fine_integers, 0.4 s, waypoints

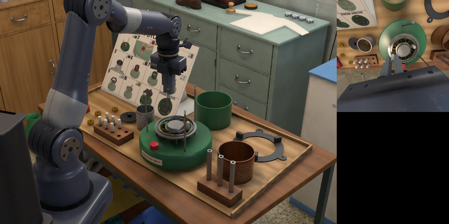R 492 -166 221, 0 0 -100, -22 -97 0, 10. Base. Camera -803 -616 946, 81 28 -51, 32 -95 -2
49196,-16596,22062,-31186,3519,6,1046,0,0,0

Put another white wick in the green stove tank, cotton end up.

48579,-22992,20366,-31273,2688,29,47,3,-2,-1
